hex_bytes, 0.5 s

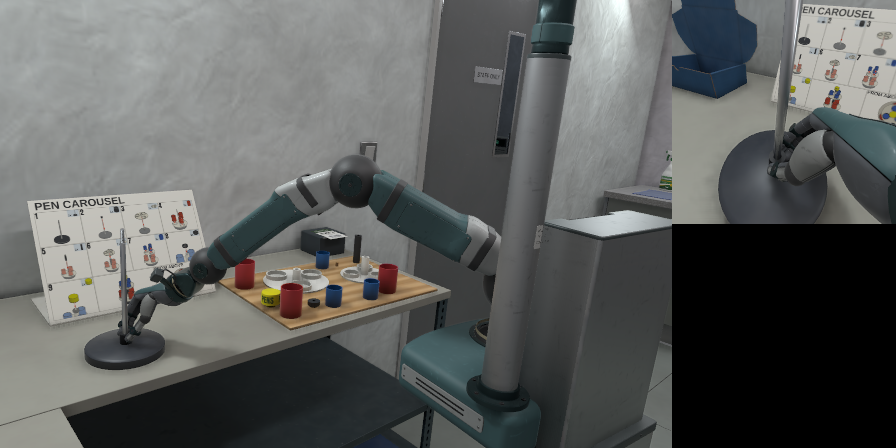R -408 523 1051, -43 83 -36, -64 0 77, 16, tips 15 30 125, 21 61 125, 4 60 125. Camera 564, 2 24 97, 100 -7 0

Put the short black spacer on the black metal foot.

800800800800800800A657E66BE82880B9198247FC8CC814
